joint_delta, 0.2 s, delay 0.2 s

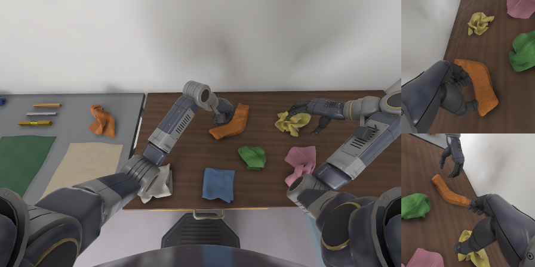R joints 40 35 6 89 48 -116 -66, 453 -370 984, 10 11 -99, 68 72 15, 85, tips 15 -3 124, 21 97 125, 4 97 125, -13 97 122, -28 96 106. L joints -13 40 -23 70 30 -73 -24, 530 -94 898, -1 0 -100, -51 86 1, 40, tips 15 -19 124, 21 -74 125, 4 -74 125, -13 -75 121, -28 -77 110. Torso joints 622. Base. Head 0 57. Camera 104 -2 1469, 54 0 -84, 0 -100 0

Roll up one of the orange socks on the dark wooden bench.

Rt500500500i500500500m500500500r500501500l500502500 L497501499490504506492501t500500500i500500500m500500500r500500500l500500500
